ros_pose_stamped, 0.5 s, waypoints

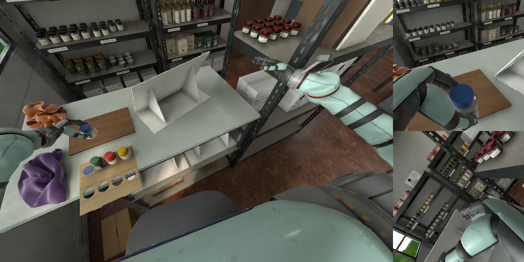R 461 -374 339, 42 90 10, 89 -40 -22, 81, tips 13 -10 103, 18 89 104, 3 90 105. L 508 288 143, 14 -56 -81, -97 -24 0, 40, tips 13 -12 105, 17 -65 105, 3 -65 105. Base. Camera 88 -23 585, 54 -19 -82, -30 -95 2
right_pose: {position: {x: 0.4615, y: -0.3745, z: 0.3391}, orientation: {x: -0.603, y: -0.294, z: -0.578, w: 0.464}}
right_gripper: {position: 0.0806}
right_thumb: {thumb_x: 0.0126, thumb_y: -0.0103, thumb_z: 0.1033}
right_index: {index_x: 0.0178, index_y: 0.0890, index_z: 0.1043}
right_middle: {middle_x: 0.0034, middle_y: 0.0896, middle_z: 0.1053}
left_pose: {position: {x: 0.5076, y: 0.2881, z: 0.1425}, orientation: {x: 0.749, y: -0.588, z: 0.241, w: 0.187}}
left_gripper: {position: 0.0398}
left_thumb: {thumb_x: 0.0131, thumb_y: -0.0123, thumb_z: 0.1046}
left_index: {index_x: 0.0174, index_y: -0.0646, index_z: 0.1055}
left_middle: {middle_x: 0.0034, middle_y: -0.0649, middle_z: 0.1054}
base: {forward: 0.0000, left: 0.0000, turn_left: 0.000}

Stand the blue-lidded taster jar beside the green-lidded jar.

right_pose: {position: {x: 0.4617, y: -0.3746, z: 0.3389}, orientation: {x: -0.603, y: -0.294, z: -0.578, w: 0.465}}
left_pose: {position: {x: 0.4253, y: 0.3568, z: 0.0884}, orientation: {x: 0.725, y: -0.617, z: 0.232, w: 0.199}}
left_gripper: {position: 0.0251}
left_thumb: {thumb_x: 0.0140, thumb_y: -0.0262, thumb_z: 0.1026}
left_index: {index_x: 0.0170, index_y: -0.0559, index_z: 0.1043}
left_middle: {middle_x: 0.0031, middle_y: -0.0592, middle_z: 0.1041}
base: {forward: 0.0001, left: -0.0001, turn_left: 0.000}
